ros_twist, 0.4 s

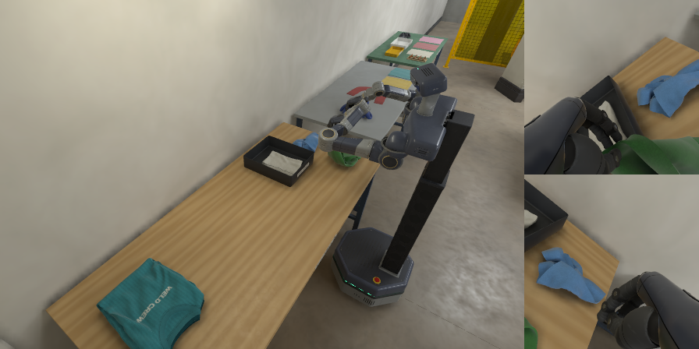R 458 -289 1078, 9 0 -100, 100 1 9, 0, tips 16 56 117, 26 52 124, 5 45 119, -10 42 60, -21 41 54. L 456 -49 1072, 9 0 -100, -100 -1 -9, 4, tips 13 -40 122, 23 -60 125, 6 -57 125, -10 -43 56, -22 -42 51. Base. Camera -40 1423 1987, 44 -63 -64, -82 -57 0

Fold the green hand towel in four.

right_twist: {linear: {x: -0.001, y: 0.001, z: 0.008}, angular: {x: 0.00, y: 0.00, z: 0.00}}
right_gripper: {position: 0.001}
right_thumb: {thumb_x: -0.003, thumb_y: -0.010, thumb_z: 0.001}
right_index: {index_x: 0.000, index_y: -0.004, index_z: 0.003}
right_middle: {middle_x: -0.001, middle_y: 0.002, middle_z: 0.001}
right_ring: {ring_x: 0.000, ring_y: -0.002, ring_z: 0.016}
right_little: {little_x: 0.001, little_y: -0.005, little_z: 0.014}
left_twist: {linear: {x: -0.001, y: 0.001, z: 0.007}, angular: {x: 0.00, y: 0.00, z: 0.00}}
left_gripper: {position: 0.000}
left_thumb: {thumb_x: 0.000, thumb_y: 0.000, thumb_z: 0.000}
left_index: {index_x: 0.000, index_y: 0.000, index_z: 0.000}
left_middle: {middle_x: 0.000, middle_y: 0.000, middle_z: 0.000}
left_ring: {ring_x: 0.000, ring_y: 0.000, ring_z: 0.000}
left_little: {little_x: 0.000, little_y: 0.000, little_z: 0.000}
cmd_vel: {linear: {x: 0.000, y: 0.000}, angular: {z: 0.000}}
